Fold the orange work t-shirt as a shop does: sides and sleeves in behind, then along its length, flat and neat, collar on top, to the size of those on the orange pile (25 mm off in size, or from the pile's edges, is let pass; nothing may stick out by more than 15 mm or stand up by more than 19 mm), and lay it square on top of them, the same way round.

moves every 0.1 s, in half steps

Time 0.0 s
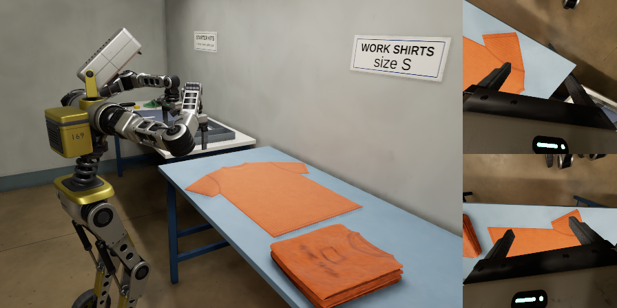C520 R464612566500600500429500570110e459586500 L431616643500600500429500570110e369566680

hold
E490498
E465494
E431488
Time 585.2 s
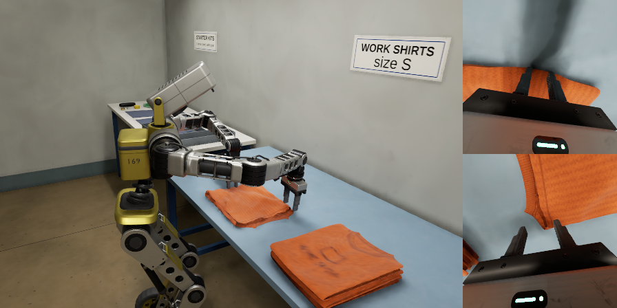C520 R564675560496600506454493589054e518613502 L503684622500600500589500546031e468615684

L487508522
L487508521
L489508521
L489508519
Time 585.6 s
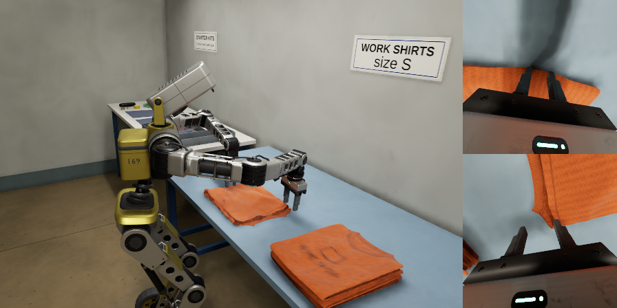C520 R564675560496600506454493589054e518612502 L501684626500600500589500546031e465615687

L490506517
L490506515
hold
hold
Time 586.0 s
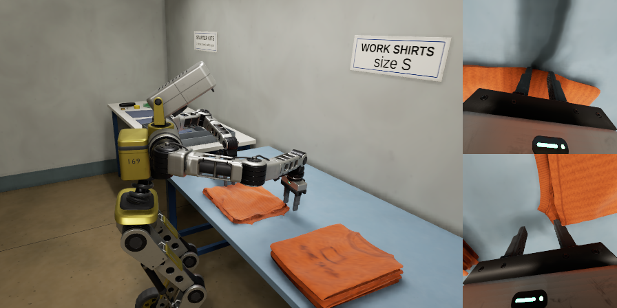C520 R564675560496600506454493589054e518613502 L500684629500600500589500546031e463614688

L497506504
hold
L497506504502498500523
R500500502 L498492502502496500500
R499500504 L498476500500492502500
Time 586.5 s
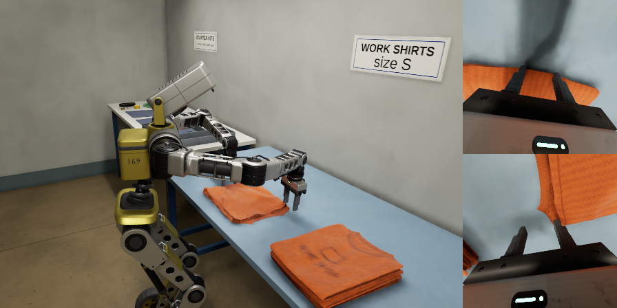C520 R563675560496600506454493589054e518613502 L500683629500600501588500548054e462614688

R499500506 L500468498500490502500
R497500506 L501468496500490500500
R497500506 L501472490500488500500
R497500506 L502480488500484500500
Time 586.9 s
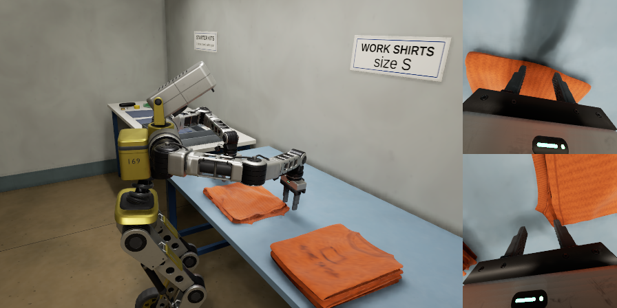C520 R563675561496600506454493589054e519613503 L500677627499600501583500556054e463612688

R497500506 L503484480500478500500
R497500506 L502486470500474500500
R497500506 L502486458500472500500
R497500508 L503488448500470500500
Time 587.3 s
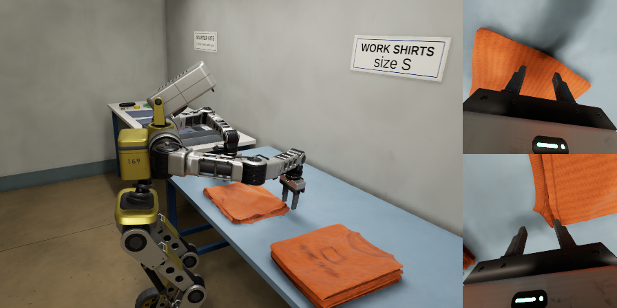C520 R562675562496600506454493589054e519612504 L500673620499600501570500571054e468611685

R497500508 L504488440500470500500e546490460
R497502508 L504490436500470500500
R497500508 L505492432500470500500
R497500508 L505492428500472500500
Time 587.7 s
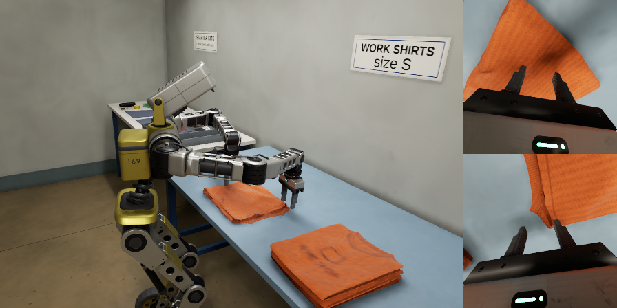C520 R562675564496600506454493589054e519613505 L501671605499600501552500585054e478610675

R497500508 L505494428500472500500
R497500508 L505496430500470500500
R497500508 L507498434500470500500
R497502508 L508498439500472498500
